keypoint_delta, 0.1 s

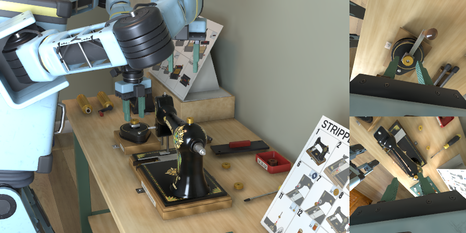R 20 345 1270, -1 100 0, 99 0 -11, 50. L -135 600 1601, 0 100 1, 81 0 59, 44. Base. Camera 696, 0 35 94, 100 0 0

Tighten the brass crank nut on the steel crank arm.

R500500500 L498464504491500509509500489 B500500500
